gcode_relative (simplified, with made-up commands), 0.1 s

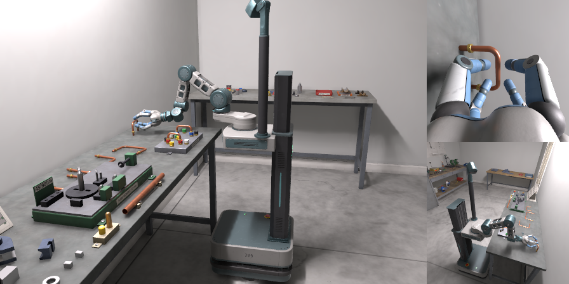R 749 1 83, 98 14 -15, 20 -69 70, 47, tips 0 -33 158, 33 0 158, 0 33 158, -32 0 158. Base. Camera -234 2032 606, 22 -93 -29, -97 -23 -2

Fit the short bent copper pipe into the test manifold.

G91 G1 X0.0 Y0.6 Z1.9 A-0.3 B2.8 C-0.2 S46.4
